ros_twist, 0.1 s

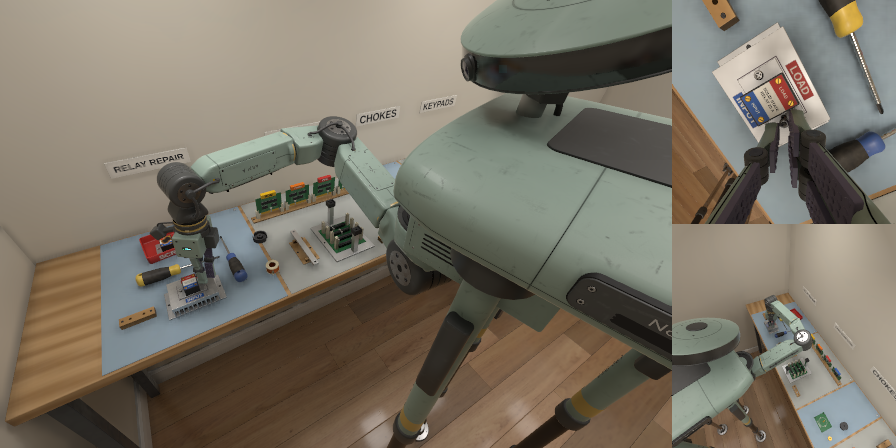R 621 280 68, 2 7 -100, 71 -71 -3, 8. Base. Camera 66 419 637, 53 -56 -64, -71 -70 3

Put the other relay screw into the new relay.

twist: {linear: {x: 0.002, y: -0.002, z: -0.015}, angular: {x: 0.00, y: 0.00, z: 0.00}}
gripper: {position: 0.008}
cmd_vel: {linear: {x: 0.000, y: 0.000}, angular: {z: 0.00}}
